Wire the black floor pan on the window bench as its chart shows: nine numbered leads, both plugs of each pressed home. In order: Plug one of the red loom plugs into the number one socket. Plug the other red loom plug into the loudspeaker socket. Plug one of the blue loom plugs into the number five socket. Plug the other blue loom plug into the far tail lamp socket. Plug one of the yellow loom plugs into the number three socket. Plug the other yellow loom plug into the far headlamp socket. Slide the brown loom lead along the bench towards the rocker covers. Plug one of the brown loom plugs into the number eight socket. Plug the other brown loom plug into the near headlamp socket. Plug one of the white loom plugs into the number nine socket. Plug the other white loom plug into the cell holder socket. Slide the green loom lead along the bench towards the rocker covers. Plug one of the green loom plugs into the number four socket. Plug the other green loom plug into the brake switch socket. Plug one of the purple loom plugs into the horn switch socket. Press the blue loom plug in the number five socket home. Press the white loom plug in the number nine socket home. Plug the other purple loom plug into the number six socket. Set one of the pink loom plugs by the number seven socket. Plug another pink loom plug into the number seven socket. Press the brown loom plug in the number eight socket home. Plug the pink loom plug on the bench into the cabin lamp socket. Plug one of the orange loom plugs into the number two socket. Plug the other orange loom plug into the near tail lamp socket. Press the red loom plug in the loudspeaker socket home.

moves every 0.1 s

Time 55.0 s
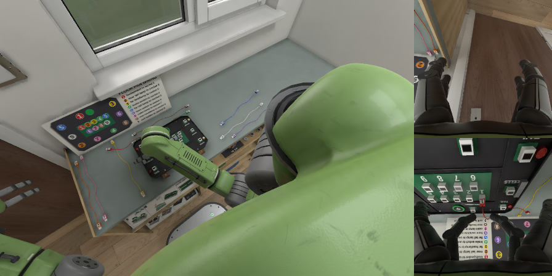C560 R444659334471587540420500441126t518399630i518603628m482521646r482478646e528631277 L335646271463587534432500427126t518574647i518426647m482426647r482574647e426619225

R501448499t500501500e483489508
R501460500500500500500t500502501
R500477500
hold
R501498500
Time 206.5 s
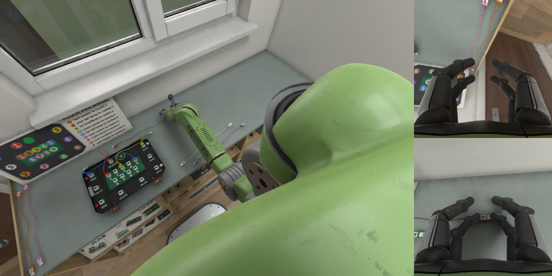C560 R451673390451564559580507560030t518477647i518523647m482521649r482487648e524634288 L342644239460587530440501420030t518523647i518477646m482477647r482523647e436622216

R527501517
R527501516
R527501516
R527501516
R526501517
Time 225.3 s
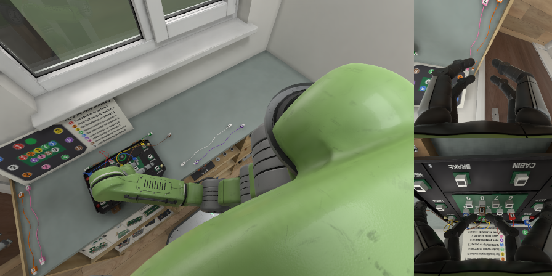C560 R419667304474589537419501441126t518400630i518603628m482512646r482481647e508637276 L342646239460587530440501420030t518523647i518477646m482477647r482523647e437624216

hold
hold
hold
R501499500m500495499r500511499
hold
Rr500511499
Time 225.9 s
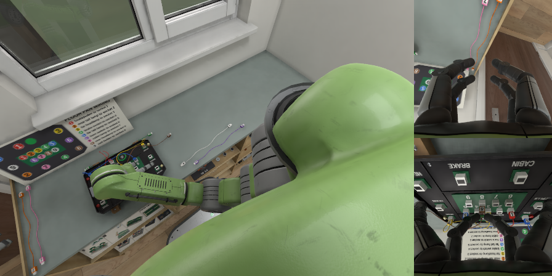C560 R418667304474589537419500441126t518400630i518603628m482508645r482489646e508637277 L342646239460587530440501420030t518523647i518477646m482477647r482523647e437624216

Rr500507499
Rm500498500r500507498
Rm500497500r500509497
Rm500495500r500510497
Rm500493499r500511496
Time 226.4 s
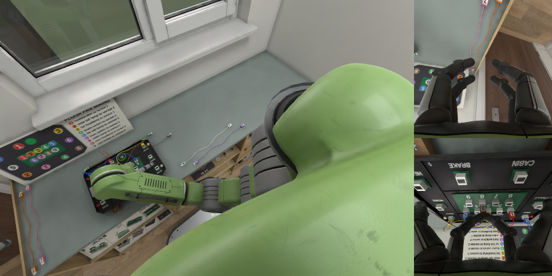C560 R418667304474589537419500441126t518400630i518603628m482509647r482493646e508637277 L342646239460587530440501420030t518523647i518477646m482477647r482523647e437624216

Rt500499500m500491498r500511495
Rm500489495r500511494
Rt500499500m500488494
Rt500497498r500510494
hold
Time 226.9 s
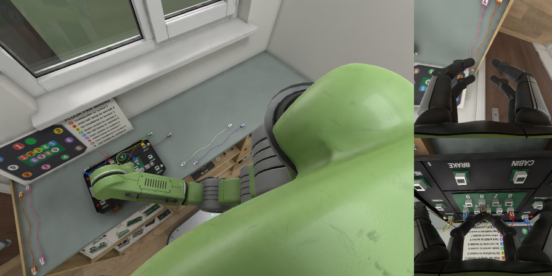C560 R418667304474589537419500441126t518397629i518603628m482508647r482493646e508637277 L342646239460587530440501420030t518523647i518477646m482477647r482523647e437624216

hold
R502500501
R503500502
R503500502
hold
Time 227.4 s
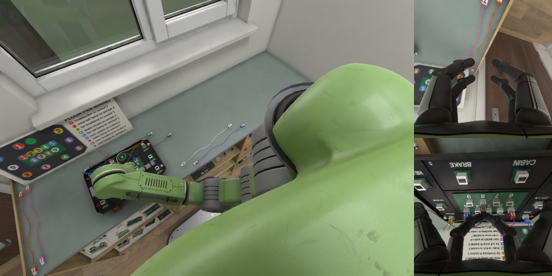C560 R419667304473589537419500441126t518396628i518603628m482508647r482493646e508637277 L342646239460587530440501420030t518523647i518477646m482477647r482523647e437624216

hold
Rt500501501m500497498r500501500
R502500500m500496497r500502500
Rm500495496
Rm500493495r500504499
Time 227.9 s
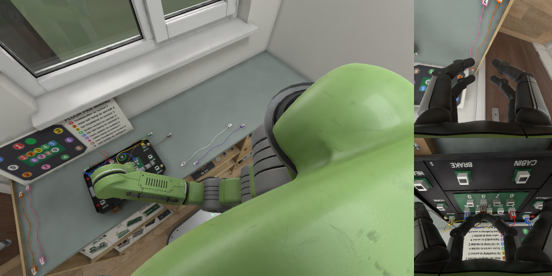C560 R419667304474589537419500441126t518397629i518603628m482508645r482492646e508637277 L342646239460587530440501420030t518523647i518477646m482477647r482523647e437624216

Rm500492495r500505498
Rm500490496r500507497
hold
R501501500
hold
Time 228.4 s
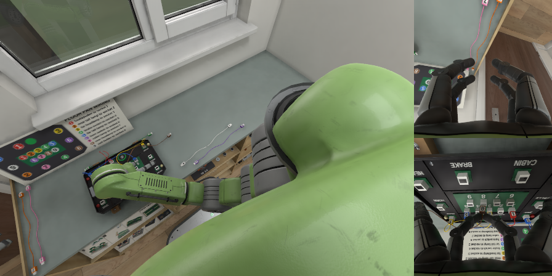C560 R419667304474589537419500441126t518397629i518603628m482506645r482491647e508637277 L342646239460587530440501420030t518523647i518477646m482477647r482523647e437624216

R502502500
R501503500m500500501r500505497
R501504500r500508496
R501504499m500499502r500510494
Rr500512494
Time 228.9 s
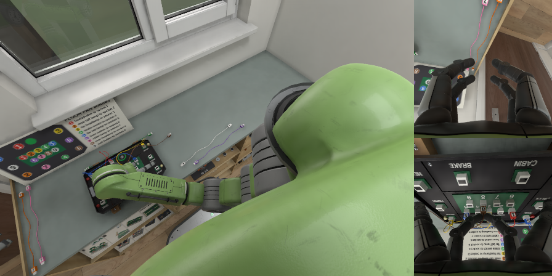C560 R419668304473589537419500441126t518397629i518603628m482509647r482493645e508637277 L342646239460587530440501420030t518523647i518477646m482477647r482523647e437624217

R502503500m500496501r500512494
Rm500491498r500511496
hold
hold
R502502500m500494496r500497501
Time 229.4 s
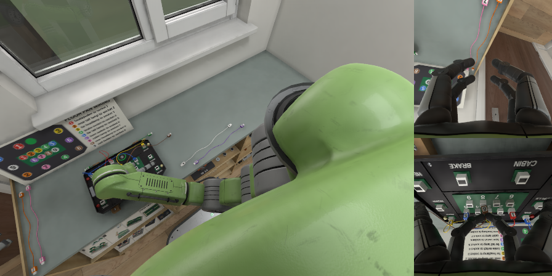C560 R419668304473589537419500441126t518397629i518603628m482511649r482496644e508637277 L342646239460587530440501420030t518523647i518477646m482477647r482523647e437624217

R501501500r500494502
R502501501r500492503
R503500501r500493503
R504500501m500496498r500496502
R504500500m500496498r500501500
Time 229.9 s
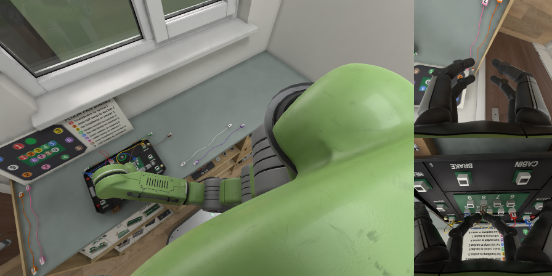C560 R419668304474589537419500441126t518397629i518603628m482507645r482488648e509637277 L342646239460587530440501420030t518523647i518477646m482477647r482523647e437624216

Rm500496497r500505498
R502500500
Rm500496497
Rm500496498
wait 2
R501500500
